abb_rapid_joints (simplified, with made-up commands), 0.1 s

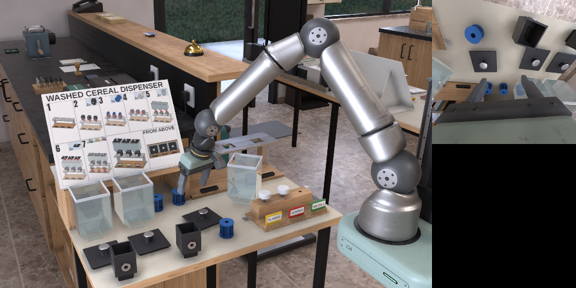R joints 69 32 29 108 -43 33 64, 404 -414 171, 11 -28 -95, 96 27 3, 76. Torso joints 482. Base. Camera 922 714 809, -43 -82 -38, -88 47 0
MoveAbsJ [68.7,32.5,28.9,108.5,-43.0,33.1,63.6], v10, fine, tool0;
g_MoveTo 75.7;
Set_torso [482.4];
Set_base [0.0,0.0,0.0];

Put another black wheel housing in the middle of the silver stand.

MoveAbsJ [58.0,33.7,22.9,108.9,-43.9,34.4,79.9], v500, fine, tool0;
